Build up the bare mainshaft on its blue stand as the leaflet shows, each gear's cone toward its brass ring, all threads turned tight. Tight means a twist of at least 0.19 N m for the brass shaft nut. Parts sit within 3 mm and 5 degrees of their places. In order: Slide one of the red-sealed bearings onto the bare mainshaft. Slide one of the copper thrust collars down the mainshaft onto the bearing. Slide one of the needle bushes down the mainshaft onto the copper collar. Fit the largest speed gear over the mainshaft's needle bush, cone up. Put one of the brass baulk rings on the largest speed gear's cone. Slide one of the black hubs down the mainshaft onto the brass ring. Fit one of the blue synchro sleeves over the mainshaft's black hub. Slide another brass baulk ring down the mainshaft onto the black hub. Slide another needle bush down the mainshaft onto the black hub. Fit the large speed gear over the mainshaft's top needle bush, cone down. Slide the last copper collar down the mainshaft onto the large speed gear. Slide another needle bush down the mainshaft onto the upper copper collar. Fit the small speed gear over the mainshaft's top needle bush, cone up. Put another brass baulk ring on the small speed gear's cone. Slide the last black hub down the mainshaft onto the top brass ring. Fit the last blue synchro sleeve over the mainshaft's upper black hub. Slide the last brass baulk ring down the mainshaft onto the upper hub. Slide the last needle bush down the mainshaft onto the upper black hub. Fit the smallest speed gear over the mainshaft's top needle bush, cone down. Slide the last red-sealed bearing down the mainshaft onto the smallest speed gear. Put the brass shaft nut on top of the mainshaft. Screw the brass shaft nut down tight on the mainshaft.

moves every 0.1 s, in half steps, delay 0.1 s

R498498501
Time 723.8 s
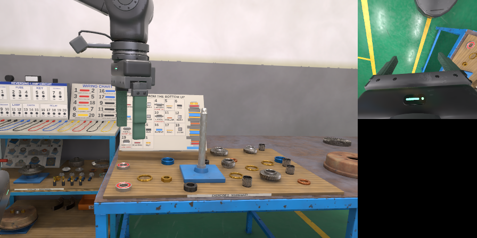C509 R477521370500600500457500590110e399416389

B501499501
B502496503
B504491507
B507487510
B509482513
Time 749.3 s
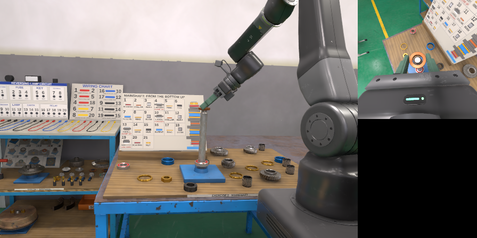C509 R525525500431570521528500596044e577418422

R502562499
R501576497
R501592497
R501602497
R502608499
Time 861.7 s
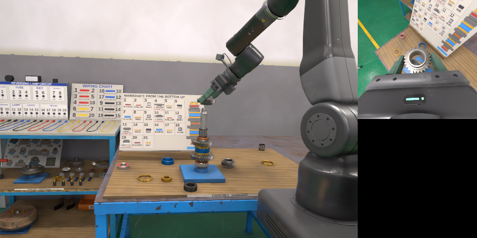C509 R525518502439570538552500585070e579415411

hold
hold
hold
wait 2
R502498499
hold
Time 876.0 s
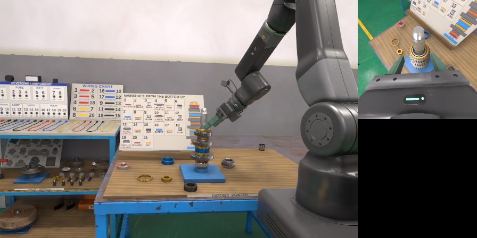C509 R533540491439569538552500585072e579418422

R462516421
R433526427
R427530433
R440548439
R455568447
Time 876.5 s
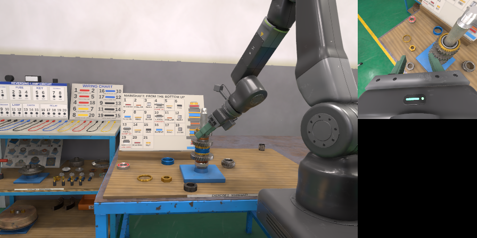C509 R520546474439570538553500585061e574417419

R473586462
R486594474
R496592484
R500584491
R499570494
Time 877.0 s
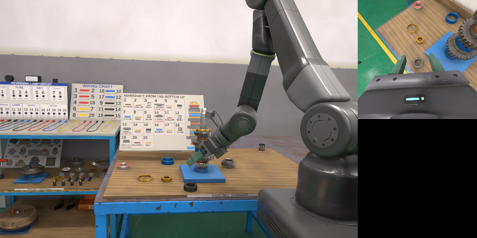C509 R515569465439570538553500585061e562432445

R499554494
R503528496
R504508498
hold
hold
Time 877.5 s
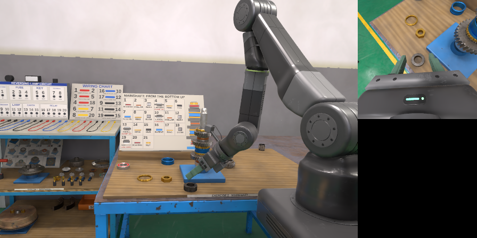C509 R515578465439570538552500585061e558445459

R492518502
R486536508
R486546508
R493544504
R498532501
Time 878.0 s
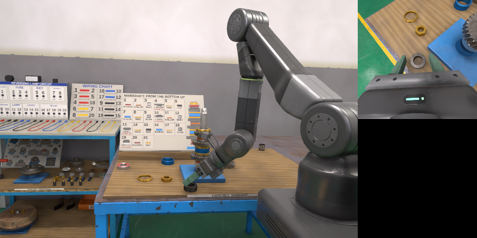C509 R512586466439570537552500585061e554452464

R500520500
R501508497
hold
hold
R502498499500500500474
hold
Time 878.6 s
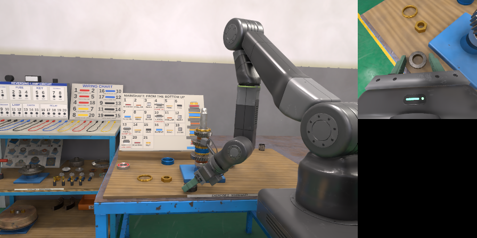C509 R512590466439569538552500585061e552459468

hold
hold
hold
hold
R502470499500500500490
R502440504
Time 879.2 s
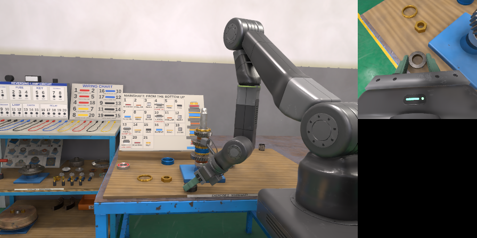C509 R512590466439570537552500585046e552459468

R505414509
R508400514
R510390518
R509390520
R508392523
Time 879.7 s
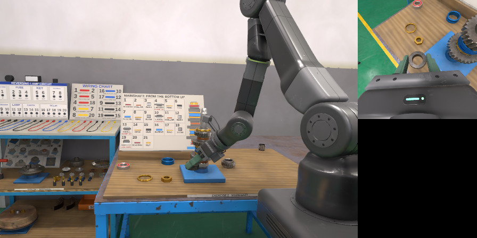C509 R513568469439570537552500585046e561434447

R510392527
R512390530
R511390533
R513392536
R513396541
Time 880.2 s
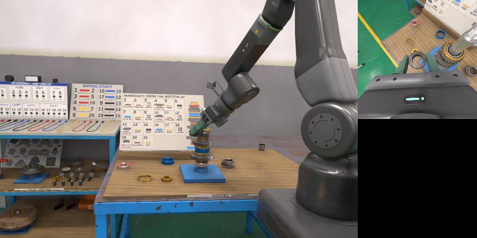C509 R516540476438570537552501586046e573416414

R517400548
R520412558
R526446568
R526482573
R524506565
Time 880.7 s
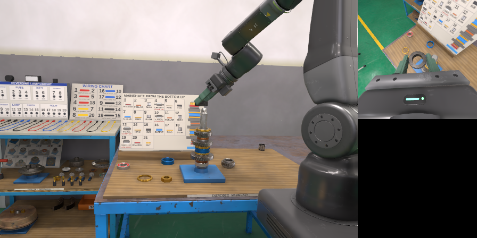C509 R522516492439570537552500585046e580413405

R517514548
R511510524
R504502507
R502498499502500499500
R501498497
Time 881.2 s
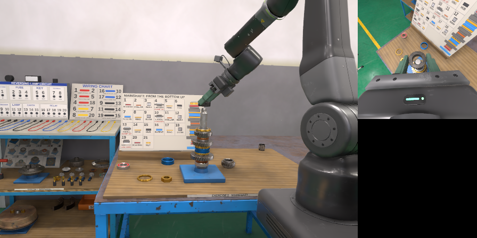C509 R525519501439570537552500585046e578415411

hold
hold
hold
R502516499
R502532499
R502542499
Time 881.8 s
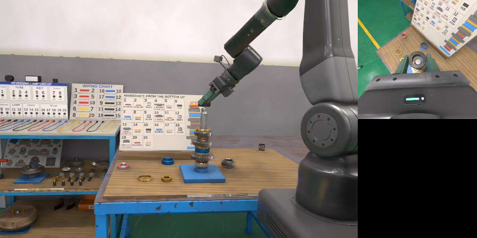C509 R525520501439570538552500585046e578415412

R501544497
R501554497
R501562497
R502556499
R502544499
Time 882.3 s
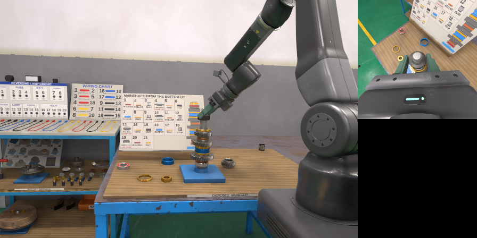C509 R525534501439570538552500585046e575418422

R503526496
R503514496
R501504497
hold
hold
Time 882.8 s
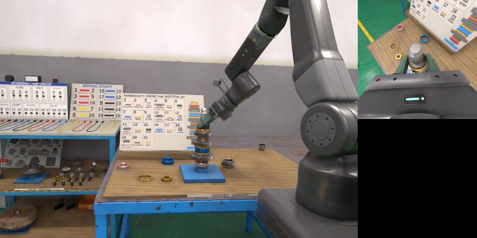C509 R525541501439570538552500585046e573421428

R502500499500500500515
hold
hold
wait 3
R521494480498508501500
R541490457498518501512
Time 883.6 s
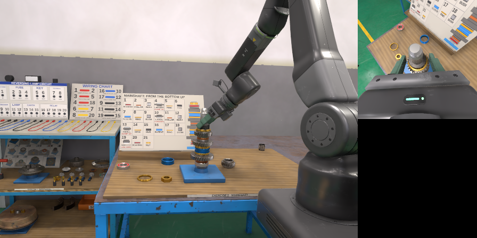C509 R525541501439570538553500585061e574420427

R547486431498524501500
R536488415497526499500
R497496411499522498500
R455504417499514498500
R422512444499510498500
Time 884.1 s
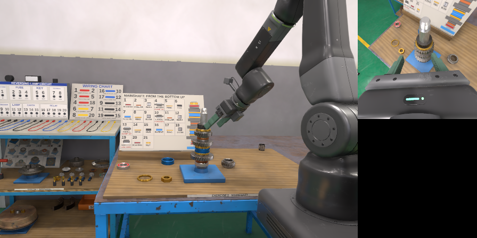C509 R532539483447570548568501573073e578415412

R404518475501512497500
R399524507501516497500
R403528527502522499500
R417532548502528499500
R430534563502534499500
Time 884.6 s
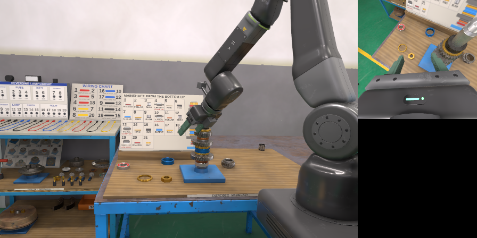C509 R508544479456571555578499563073e563418415

R446536572500536500500
R459536572500538500500
R471538573502538499500
R476538574503536501500
R485542577501536502500
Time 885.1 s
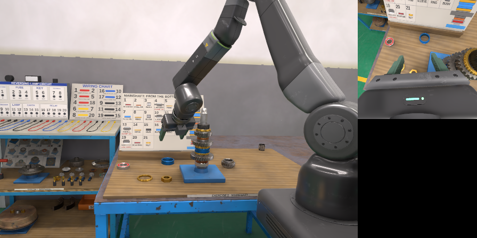C509 R493556499480571568595497530073e541434432

R491544580501536502500
R495550583501532502500
R497554586501524502500
R502554583502516504500
R503550573504512503500
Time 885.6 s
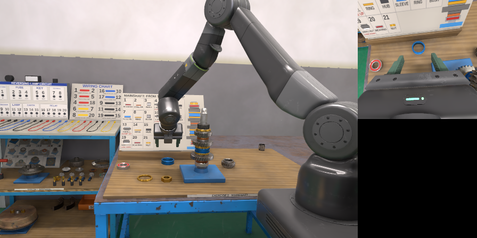C509 R491570521499571571600499503073e532451448

R505540559504508503500
R503532544503504501500
R504516525
hold
R502496499501500502500
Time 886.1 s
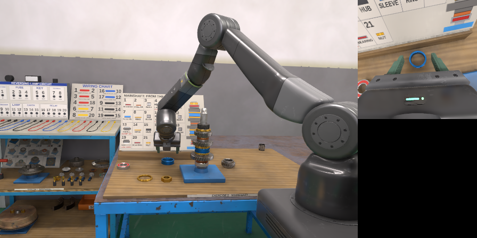C509 R491579534502570572600499497073e530460455

hold
hold
R499518507
R500536516
R501546515
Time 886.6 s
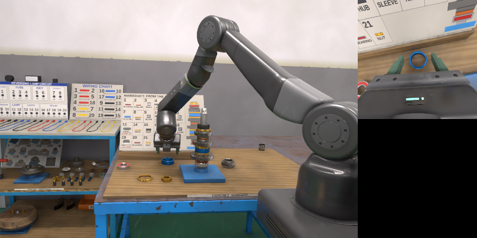C509 R491581535502570572600500497073e530461456

R503542510
R504532503
R503520501
hold
R501500497
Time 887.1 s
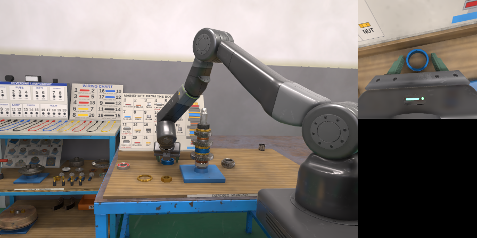C509 R491590537502570572600500497073e527469460

R501498497
R502498499500500500474
R502498499
hold
hold
hold
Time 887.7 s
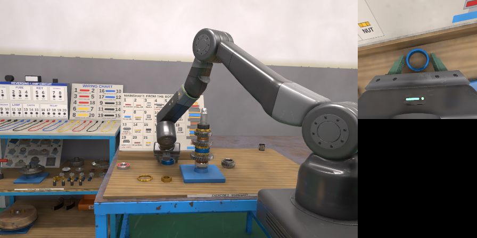C509 R491590537502570572600500497060e527469460

hold
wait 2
R502470499
R502440499
R503412496
R506400494
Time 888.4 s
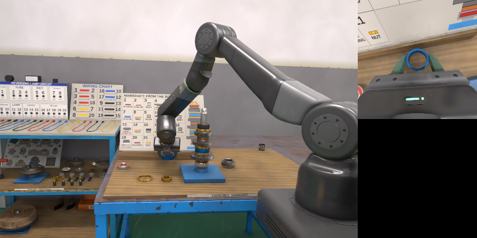C509 R491580537502570572600500497059e530462457

R508392493
R511390492
R515392485
R519394481
R525398475
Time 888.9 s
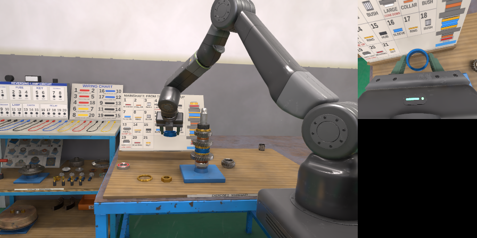C509 R494552534502570572600500497059e541443447

R531400469
R539404463
R546410455
R553420446
R559430441
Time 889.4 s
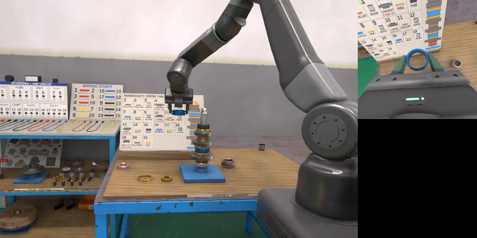C509 R503529525502569572600500497059e552429434

R565444435
R568456432
R567472434
R562486439
R550500450
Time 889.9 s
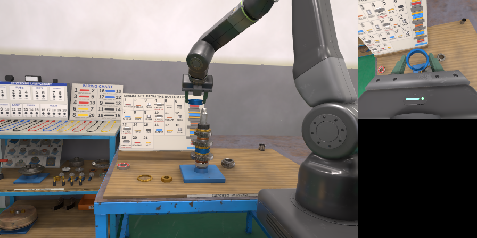C509 R520518508502569572600500498059e568417416

R536506462
R521506480
hold
hold
hold
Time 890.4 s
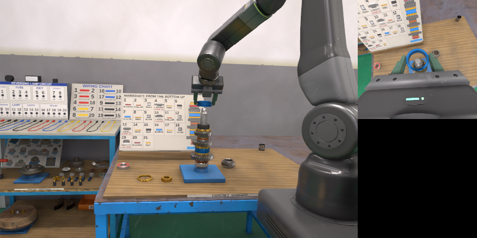C509 R526519502502570572600500497059e573415409

R502514499
R502534499
R502554499
R500562500
R500558500
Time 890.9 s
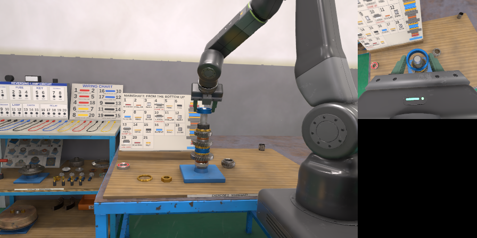C509 R526527502502570572600500497059e570416413

R502546499
R503530496
R503520496
R502518499
R502522499
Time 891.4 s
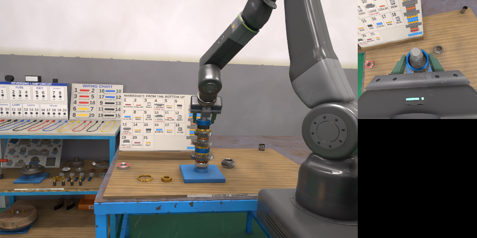C509 R526538502502570572600500497059e564420420

R502520499
R501512497
hold
hold
hold
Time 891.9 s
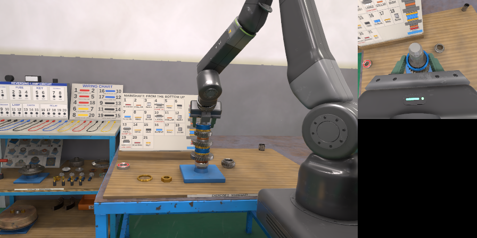C509 R526541502502570572600500497059e561421423

R502500499500500500514
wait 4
R502498499
hold
hold
R499488473
R493480445
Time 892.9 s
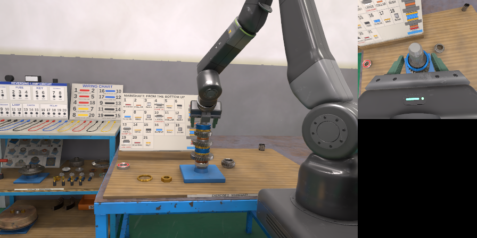C509 R526541501502570572600500497073e561421423

R472484424
R451500422
R427524444
R412544472
R406558494
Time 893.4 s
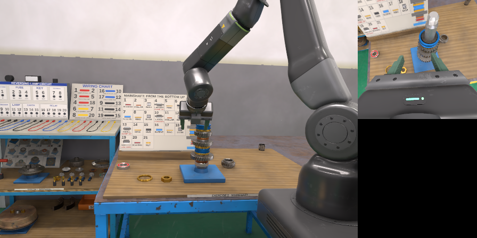C509 R511544485502569572600500497073e552422417

R406560503
R408560507
R410560506
R412562502
R416564496
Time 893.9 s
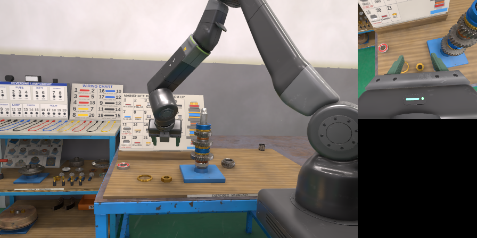C509 R488559486503570572600500497073e533434423

R428568493
R444568489
R465560490
R480548493
R494528497
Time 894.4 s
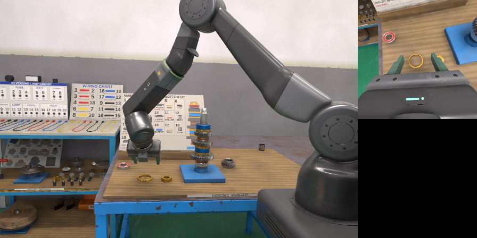C509 R472577484502570572600500497073e514453427

R499508498
hold
hold
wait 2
R499518510
R495538521
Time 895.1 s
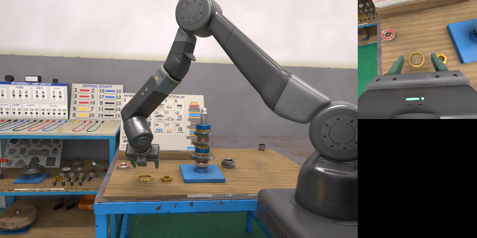C509 R472580485502570572600500497073e512455427

R495548521
R497544515
R501532506
R501520502
hold
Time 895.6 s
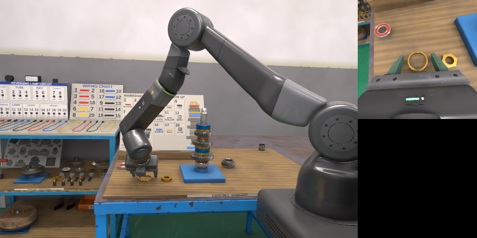C509 R471590488502570572600500497073e508463431

R502502499
hold
R502498499502500499473
hold
R501498497500500500500
hold
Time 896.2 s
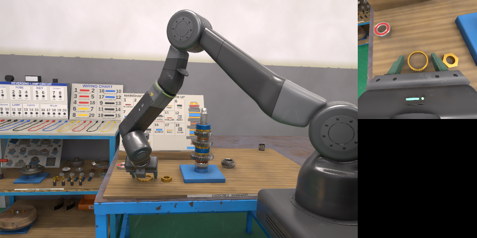C509 R471590488502569572600499497073e507464431

hold
hold
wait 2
R504472500
R507442501
R514416501
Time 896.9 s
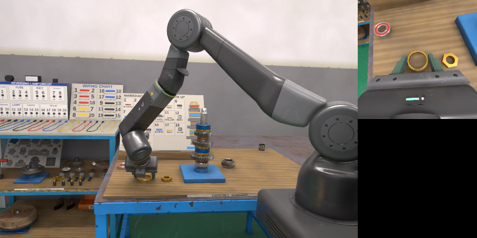C509 R471587488502569572600500497058e510460430

R522402502
R530396504
R536396508
R542398511
R544400510
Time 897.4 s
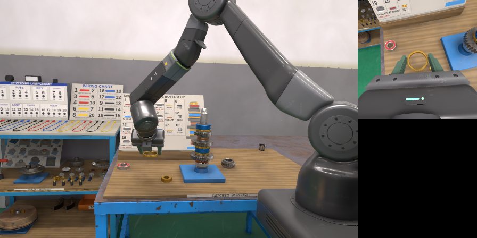C509 R477564490502569572600500498058e523444427

R551402511
R554406512
R560408515
R565412515
R570416516
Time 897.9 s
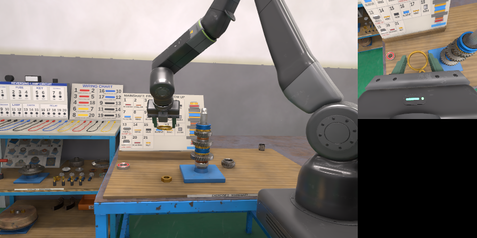C509 R490539493502569572600500498058e544427420

R575422516
R583432519
R588442520
R588462520
R585482518
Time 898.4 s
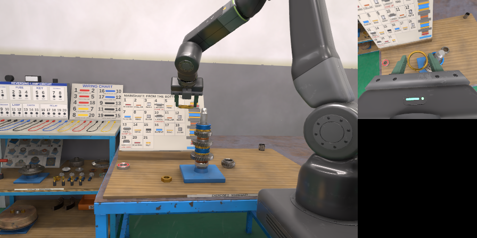C509 R513518498502569572600500498058e569416410

R569500515
R550510512
R526508506
R510502501
hold
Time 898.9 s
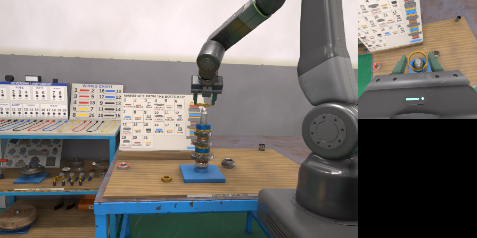C509 R526519502502569572600500497058e573415409

hold
R502518499
R502538499
R502556499
R500562500
R501558497
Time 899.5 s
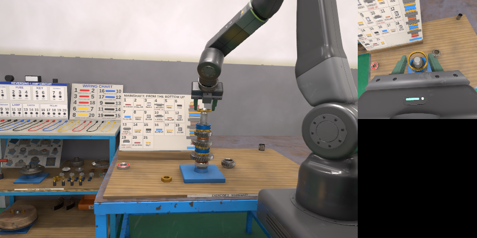C509 R526526502502569572600500497058e570416413

R501546497
R502528499
R502514499
hold
R503500496
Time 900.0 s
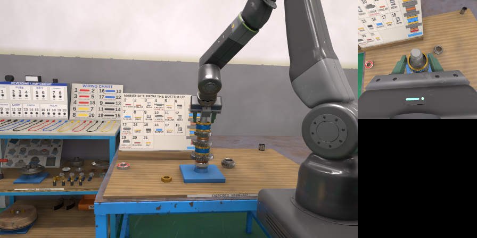C509 R526537502502569572600500497058e564420420

hold
R502500499
R502500499500500500514
hold
hold
hold
